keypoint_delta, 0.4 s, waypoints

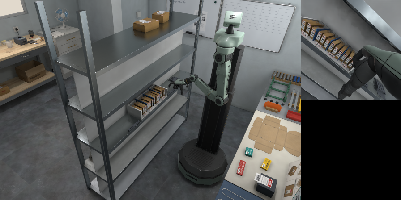R 280 1267 1930, -18 98 12, -85 -22 47, 95, tips 20 -17 146, 27 50 77, 5 145 147, -13 45 71. Base. Camera 1440, 0 58 81, 100 -1 0

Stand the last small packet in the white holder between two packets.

done
